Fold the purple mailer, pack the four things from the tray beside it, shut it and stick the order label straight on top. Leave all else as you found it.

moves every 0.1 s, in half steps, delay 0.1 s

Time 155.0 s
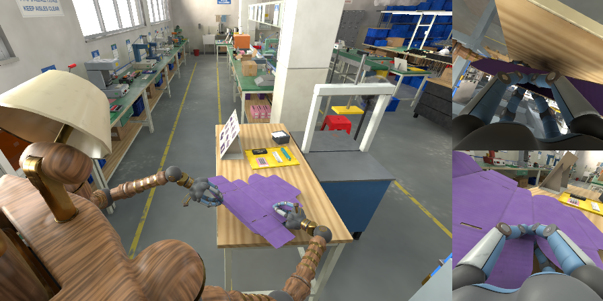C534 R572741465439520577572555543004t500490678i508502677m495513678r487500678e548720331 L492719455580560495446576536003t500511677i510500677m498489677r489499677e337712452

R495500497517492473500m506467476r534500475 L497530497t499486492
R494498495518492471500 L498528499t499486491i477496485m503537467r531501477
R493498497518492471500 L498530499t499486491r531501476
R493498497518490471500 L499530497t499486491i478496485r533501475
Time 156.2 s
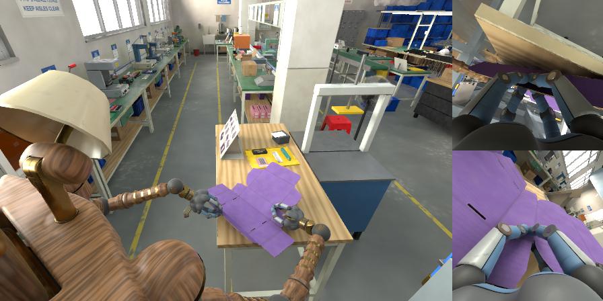C534 R569742463440527575575487564002t500491677i506503676m492513677r487500679e547723328 L491740455580560494445576535003t500512677i510500676m498490676r489500677e335721442

R484506491515488472500e497502497 L501534498501500503500t499485491i480495487
R483502490516488470500e496504494 L502524501498500504500t499486491m503537466
R480496486516488470500 L504508502496500505500t498486491
R476490485516486470500 L505500504495500506500t499486492
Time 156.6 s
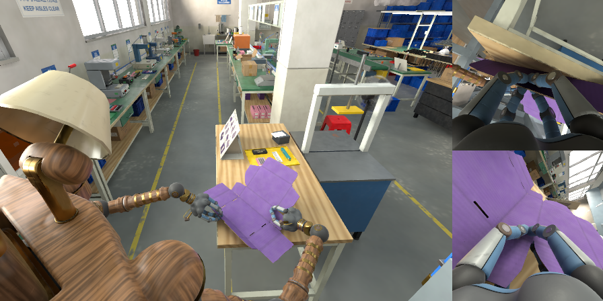C534 R567743461441530575566464566002t500491677i506503676m492512677r486500679e545725325 L491746454578562493444576534003t500512677i511501677m499490676r489500677e335722442

R473490483516486470500 L506496505495498506500t499486492r534501472
R473490483516486470500 L506496505495498506500t499486492
R473492483516486470500 L507496503492498507500t499486492
R470496484516484470500 L507498503492500507500t499486492
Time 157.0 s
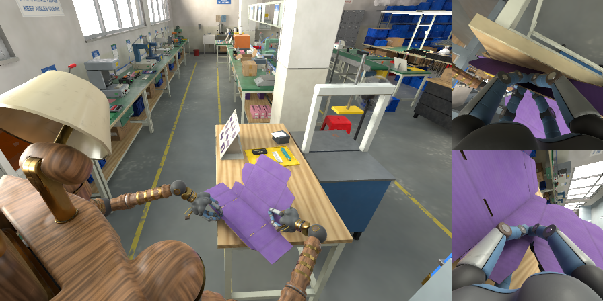C534 R563741458442533574550442565001t500492677i507504676m492512677r486500679e542729321 L492745455575565491440574530003t500512677i511501677m499490676r489500677e338719446

R470498484515484472500 L509496504495500506500t499486492
R470500484515484472500r535500474 L507498503496498505500t499486492i480494487m502537466r534502472
R470502484515486472500e493508486 Lt499486492
R470504484514486474500 L504500500t499486492i480494488
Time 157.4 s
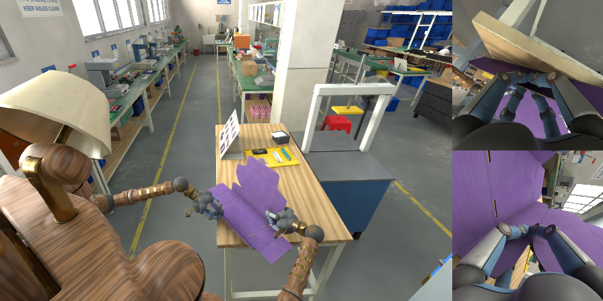C534 R559741455442536573531427560001t500492677i507503676m493512677r486500679e540731319 L492745456572568488436572527002t500512677i511501677m499490676r490500677e340718449

R472510485516484474500i470497476 Lt499486492r535502471
R474514486516484474500r535499474 Lt499486492i480493488
R475516488514484474500 Lt499486492
R476518489514484474500i469498476 Lt499486492
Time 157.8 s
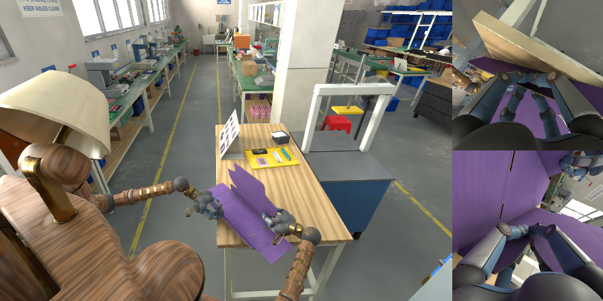C534 R555742451443537573506413549001t500492677i508503677m494512677r486501679e536734315 L492745456572568488436572527003t500512677i511501677m499490676r490500677e341717449

R476520489514484474500 Lt499486492
R476522489514486474500 Lt499486492
R476522489514486474500r535498474 Lt499487492
R479520493509486480500 Lt499487492r535502470
